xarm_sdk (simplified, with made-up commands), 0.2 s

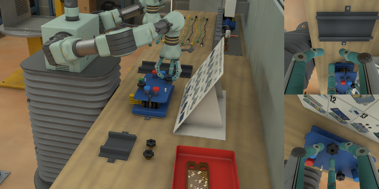R 504 -95 116, -3 5 -100, -10 -99 -4, 43, tips 0 -30 147, 26 15 147, -26 15 146. L 369 165 175, 0 -1 -100, 86 51 0, 43, tips 0 29 147, 26 -15 146, -25 -15 146. Base. Camera 687 -1395 692, -20 87 -46, 97 23 1
right.set_servo_cartesian([504.1, -95.3, 116.1, -177.6, 1.9, -5.7])
right.set_gripper_position(260)
right.move_thumb(0.0, -29.5, 146.7)
right.move_index(26.1, 14.8, 147.0)
right.move_middle(-25.5, 15.0, 146.1)
left.set_servo_cartesian([369.5, 164.6, 174.6, -179.7, 0.2, 120.3])
left.set_gripper_position(258)
left.move_thumb(0.0, 29.4, 146.5)
left.move_index(26.0, -15.1, 146.4)
left.move_middle(-25.4, -14.9, 146.4)
base.move(0.0, 0.0, 0.0)

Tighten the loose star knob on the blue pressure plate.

right.set_servo_cartesian([504.6, -95.7, 116.3, -176.9, 0.0, 31.3])
right.move_thumb(0.0, -29.0, 146.2)
right.move_index(25.3, 14.9, 146.1)
right.move_middle(-25.0, 14.6, 145.9)
left.set_servo_cartesian([369.4, 164.6, 174.7, -179.8, 0.2, 120.3])
left.set_gripper_position(261)
left.move_thumb(0.0, 30.1, 146.5)
left.move_index(25.9, -15.4, 146.3)
left.move_middle(-25.7, -15.2, 146.3)
base.move(0.0, -0.2, 0.0)
